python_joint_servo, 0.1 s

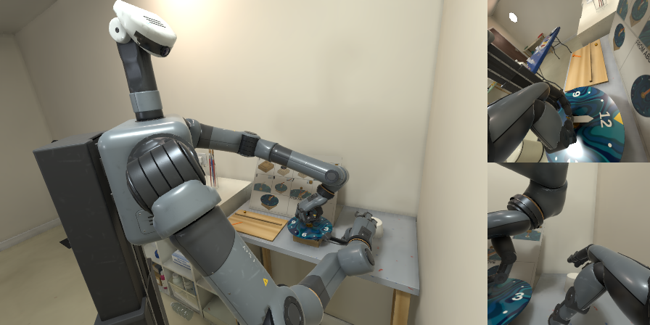R joints 20 24 -46 72 0 13 64, 624 1 79, 29 75 -59, 79 16 59, 96, tips 17 -13 122, 29 104 124, 6 107 125, -18 107 121. L joints 66 27 -78 68 97 -104 -145, 517 110 68, 0 0 -100, 95 -33 0, 2, tips 17 -32 107, 25 -56 109, 6 -44 64, -14 -43 56. Torso joints 778. Base. Camera 105 -595 592, 24 92 -30, 95 -28 -11
right.servo_j([0.347, 0.418, -0.796, 1.264, 0.003, 0.231, 1.123])
right.gripper.move(0.096)
right.move_thumb(0.017, -0.013, 0.122)
right.move_index(0.029, 0.104, 0.124)
right.move_middle(0.006, 0.107, 0.125)
right.move_ring(-0.018, 0.107, 0.121)
left.servo_j([1.158, 0.473, -1.358, 1.193, 1.688, -1.822, -2.524])
left.gripper.move(0.002)
left.move_thumb(0.017, -0.032, 0.107)
left.move_index(0.025, -0.056, 0.109)
left.move_middle(0.006, -0.044, 0.064)
left.move_ring(-0.014, -0.043, 0.056)
torso.move(0.778)
base.move(0.000, 0.000, 0.000)

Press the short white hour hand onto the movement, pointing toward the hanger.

right.servo_j([0.351, 0.417, -0.797, 1.259, 0.005, 0.232, 1.125])
right.move_index(0.029, 0.106, 0.124)
left.servo_j([1.155, 0.465, -1.360, 1.180, 1.688, -1.820, -2.531])
left.gripper.move(0.000)
left.move_thumb(0.020, -0.045, 0.102)
left.move_index(0.024, -0.044, 0.102)
left.move_middle(0.006, -0.045, 0.064)
base.move(0.000, 0.000, -0.001)
